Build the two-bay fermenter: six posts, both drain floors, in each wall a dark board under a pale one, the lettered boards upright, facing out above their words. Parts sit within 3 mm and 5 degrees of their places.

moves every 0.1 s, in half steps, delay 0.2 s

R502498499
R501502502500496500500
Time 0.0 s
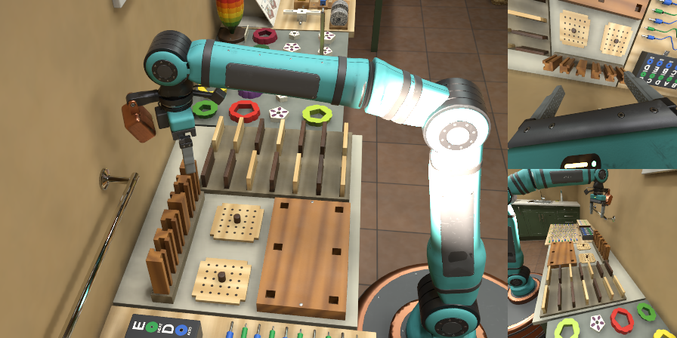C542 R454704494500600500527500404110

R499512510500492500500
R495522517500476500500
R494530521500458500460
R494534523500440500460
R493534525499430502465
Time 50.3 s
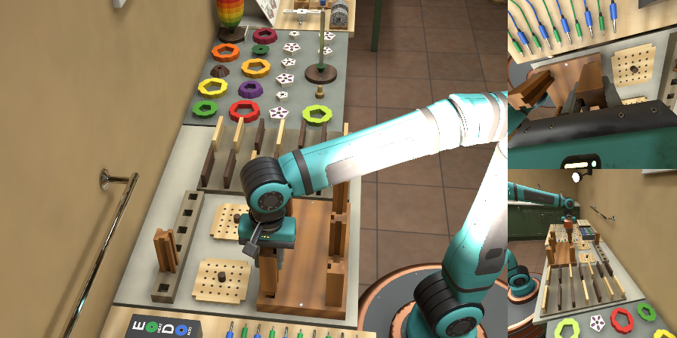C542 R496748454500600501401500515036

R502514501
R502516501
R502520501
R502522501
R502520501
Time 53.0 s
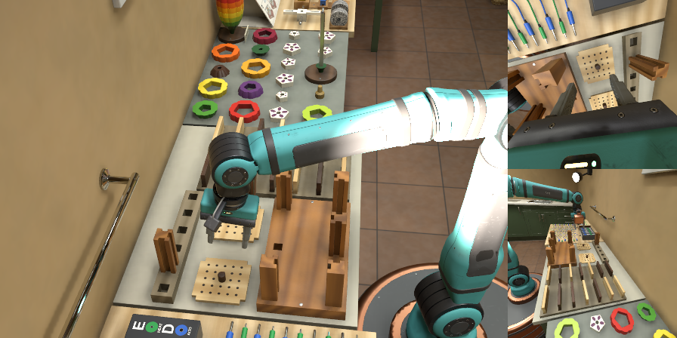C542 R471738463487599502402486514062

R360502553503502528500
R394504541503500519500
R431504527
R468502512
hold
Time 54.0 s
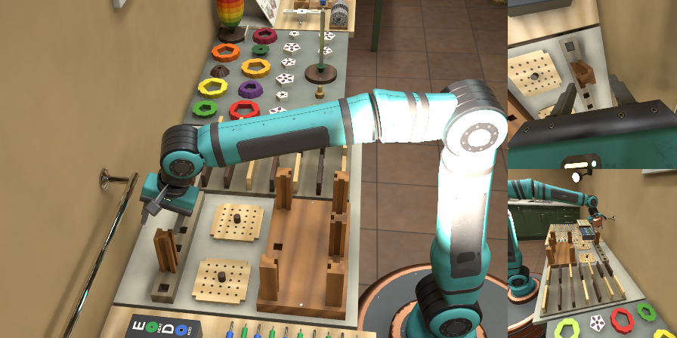C542 R437739476466594505407466514062

R502532499501500498500
R502540499497500487500
R504546499496500474500
R504544501496500468500
R504538499496500468500
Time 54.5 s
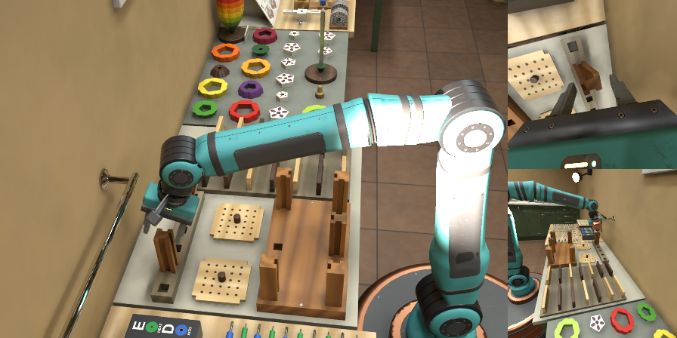C542 R437747475471596504405471514062

R504528499495500472500
R504524499496500476500
R504518499497500481500
R504512499498500485500
R504506499
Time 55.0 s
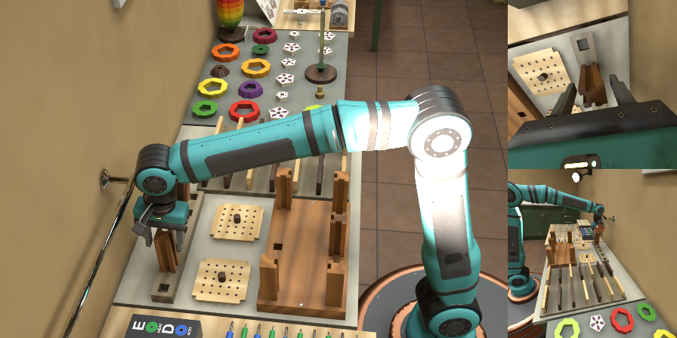C542 R438756475494600501401494515062

R502502499499500496500
hold
R502498499500500500460
R502498499500500500460
R502496499500500500460
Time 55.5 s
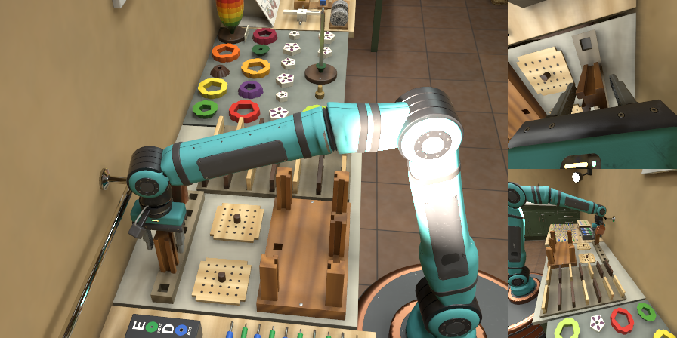C542 R438758475500600500401500515060

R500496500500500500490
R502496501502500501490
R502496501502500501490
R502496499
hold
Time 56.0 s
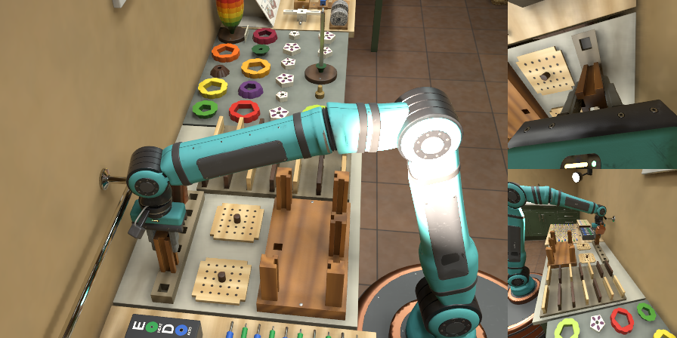C542 R438758476500600501401500515036

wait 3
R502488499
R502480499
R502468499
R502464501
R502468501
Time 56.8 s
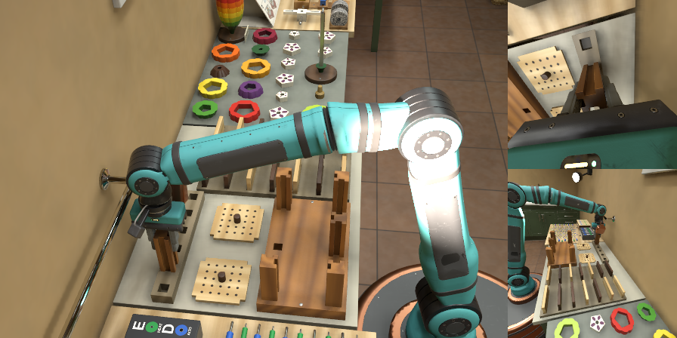C542 R438756475500600501401500515036

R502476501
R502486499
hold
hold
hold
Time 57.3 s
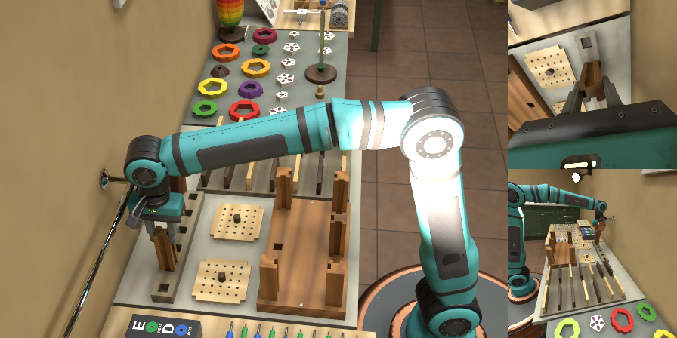C542 R438750476500600501401500515036

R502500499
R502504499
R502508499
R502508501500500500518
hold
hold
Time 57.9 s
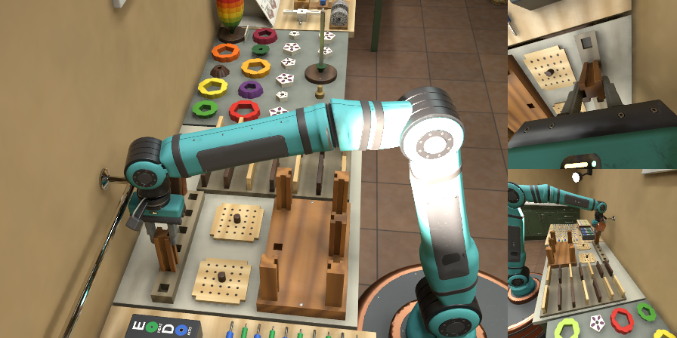C542 R438752475500600501401500515036

hold
hold
hold
R501506498500500500508
R501516498498498499500
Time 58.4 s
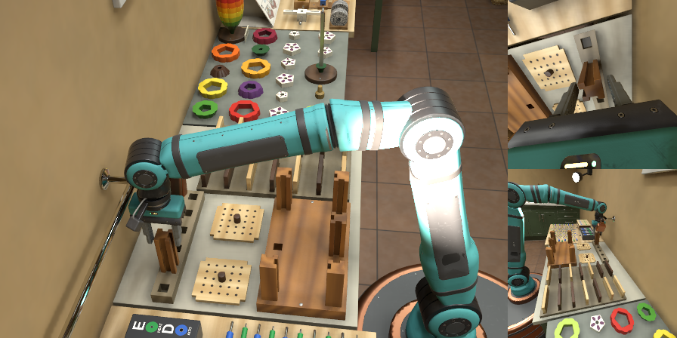C542 R438752475500600501401500515054

R501520498
R500518500
R502514499
R502512499
R502506499
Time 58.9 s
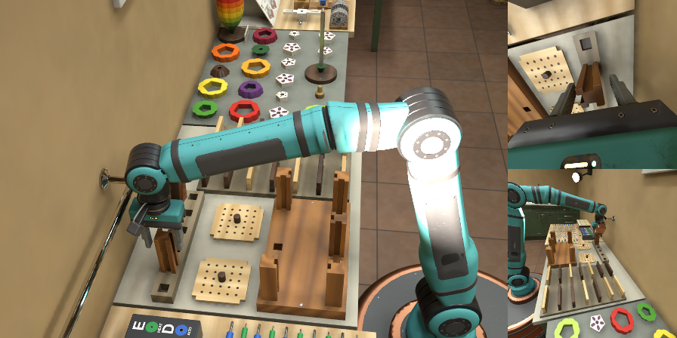C542 R437756475500600500401500514062

hold
hold
R502496501499500502460
R502496501499500502460
R502498499500500500460
